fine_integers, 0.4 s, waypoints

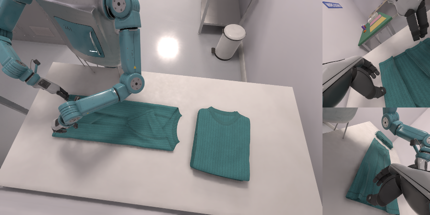R 384 -62 95, 0 0 -100, 7 100 0, 38, tips 15 20 124, 21 73 126, 4 74 125. L 530 84 100, 0 1 -100, -53 85 1, 38, tips 15 -20 124, 21 -73 125, 4 -73 125. Base. Camera 579 578 860, -38 -12 -92, -34 94 1
38438,-6226,9476,1060,31389,1,3805,1478,2037,12432,2108,7313,12554,376,7372,12549,52971,8367,10033,8598,-30207,-117,3811,1461,-2022,12432,2097,-7324,12533,409,-7342,12507,0,0,0

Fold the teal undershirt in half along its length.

37389,-5558,5170,-2534,31303,115,3797,1492,2011,12433,2105,7319,12551,379,7378,12545,56142,49,6088,4748,-31122,85,3811,1478,-2076,12433,2094,-7311,12529,414,-7298,12506,-7,25,0
